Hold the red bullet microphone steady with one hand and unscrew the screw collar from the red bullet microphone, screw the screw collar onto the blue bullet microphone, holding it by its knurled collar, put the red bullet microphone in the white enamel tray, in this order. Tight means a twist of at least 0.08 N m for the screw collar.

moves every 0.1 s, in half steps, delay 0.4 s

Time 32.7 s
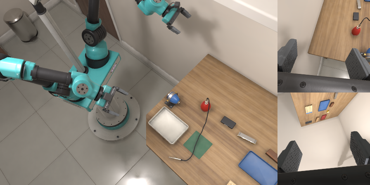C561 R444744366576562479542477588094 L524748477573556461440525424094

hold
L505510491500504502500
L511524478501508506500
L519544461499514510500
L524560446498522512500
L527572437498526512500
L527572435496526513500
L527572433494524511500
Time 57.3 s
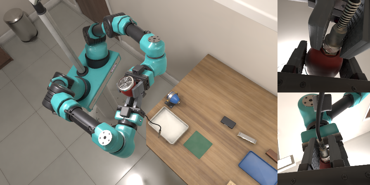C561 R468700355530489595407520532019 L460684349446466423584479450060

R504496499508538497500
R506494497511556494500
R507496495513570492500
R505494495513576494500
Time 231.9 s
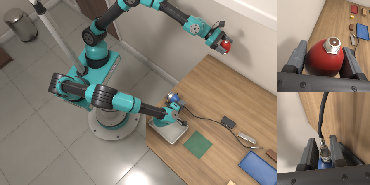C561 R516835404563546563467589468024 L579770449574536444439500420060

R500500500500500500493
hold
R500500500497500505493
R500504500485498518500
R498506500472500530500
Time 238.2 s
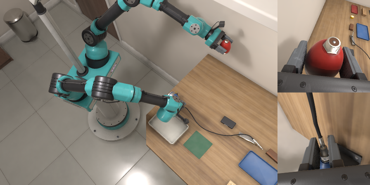C561 R515836403550568554451573453018 L579770449574536444439500420060

R495504497456502545500
R495504495447502552500
R495504495444500557500
R495502495444502559500
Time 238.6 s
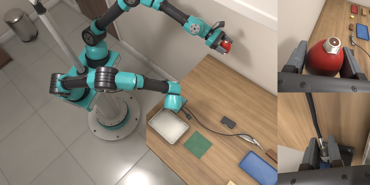C561 R515836403525592530433539436019 L579770448574536444439500420060

R495500495446502556500
R495500495446502556500
R495498497451500550500
R496498499459500540500
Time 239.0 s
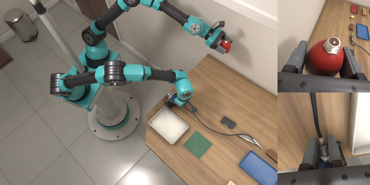C561 R514837402486599492429485431019 L579770449574536444439500420060

R498500498472502526500
R498500500484502516500
R498500500493500507500
hold
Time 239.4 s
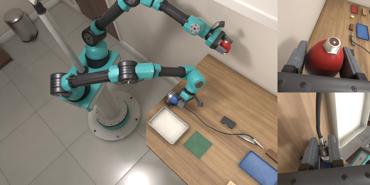C561 R513836401452577459445436446019 L579770449574536444439500420060

hold
R498502500500500502510
R498502500500500500506
hold
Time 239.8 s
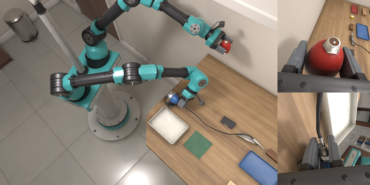C561 R512836400444567452451426454018 L579770449574536444439500420060

hold
R500500502
hold
hold
R500500500502500498500
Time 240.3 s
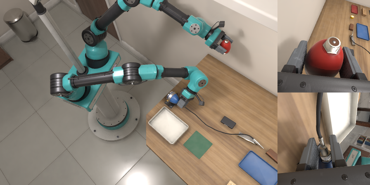C561 R512836400444567452451426454024 L579770449574536444439500420060

R502502500514500486500
R502504500530500469500
R504502501546500453500
R505502505554500444500
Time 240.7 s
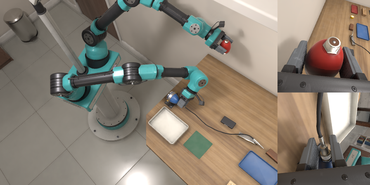C561 R512836401444567452451426454024 L579770449574536444439500420060

R505500505553500446500
R505500503547500451500
R505500503533502465500
R502498502521502479493
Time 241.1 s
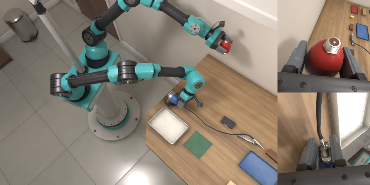C561 R513837401460586467438449441024 L579770449574536444439500420060

hold
R500498498503500495493
hold
R500500500498500502493
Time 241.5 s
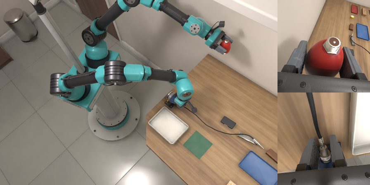C561 R514837402493600498427493432024 L579769448574536444439500420060

R500500500490500512493
R500500498481500521500
R497500496468500533500
R497498496460500542500
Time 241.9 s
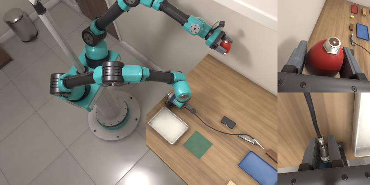C561 R514837402498600502427500432019 L579770449574536444439500420060

R495498497454500547500
R495498497454500545500
R498498498459502540500
R498498498467502535500
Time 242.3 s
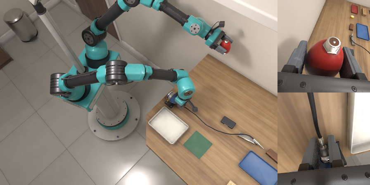C561 R513837402483598489429480432019 L579770449574536444439500420060

R498498498475502526500
R498500500484502514500
R498500500493500507500
hold
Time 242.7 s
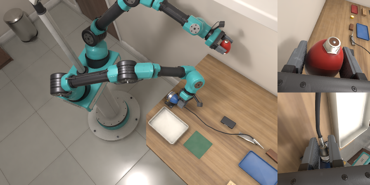C561 R513836401453579460443439445019 L579770449574536444439500420060

hold
R500500500500500500510
R500500500500500500506
hold
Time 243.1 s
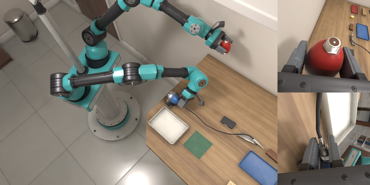C561 R512836401444567452451426454019 L579770448574536444439500420060

hold
hold
hold
hold
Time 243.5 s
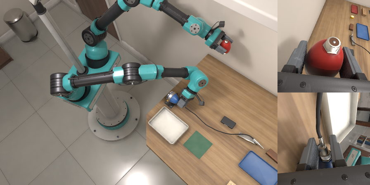C561 R512836401444567452451426454024 L579770449574536444439500420060

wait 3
R513486506499500494510
R528468512500500486500
R538444511509500476500
R539428502522502469500 L497500496
R530418496533502463500 L491504483
R516416487539500460500 L485510466498502500500
R499420464539502462500 L476516445498504500500
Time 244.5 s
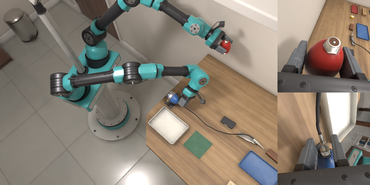C561 R515832402447570452448428454034 L579770449574536444439500420060

R485426442535506465500 L470522432498504500500
R474436417527508466500 L462528417496504501500
R464446406520510469500 L454532410
R455456397514512474500 L448534409498504500500
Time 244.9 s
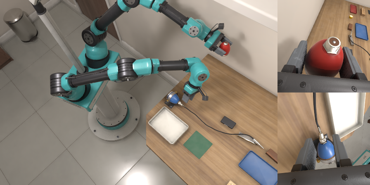C561 R522816401468590470432456442034 L577771445574536443439500421060

R446460397510512474500 L444536409498504502500
R441464398506512475500 L442536409498506502500
R435468400505512477500 L441538414
R429472403503512479500 L437538418498504500500
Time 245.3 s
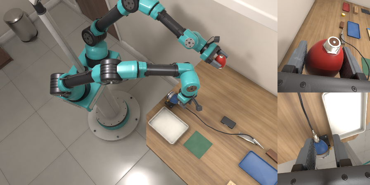C561 R517802385491599490421487440034 L569777428572535440437498422060

R424474406501512480500 L434540419
R419476413501512480500 L432540423500504500500
R413476414499514480500 L428544424500504502500
R408478421497514482500 L427544428
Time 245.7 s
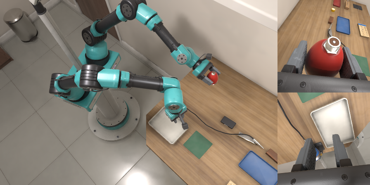C561 R504794363509599496415506447034 L557785408570535438435496425060

R404480425497512482500 L425548430500504500500
R399480430497512482500 L424550434502504500500
R396482436495514482500 L422552439502502500500
R391484445495514482500 L421554443502502500500
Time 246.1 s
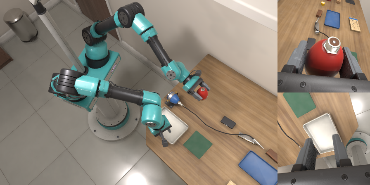C561 R488789345523597495413518454034 L543793393568535436433496426060

R388484450493512483500 L421558447502504498500
R387486458493512483500 L425564454502504498500
R384488466494514485500 L427568458
R398490477494512487500 L441566468502502498500
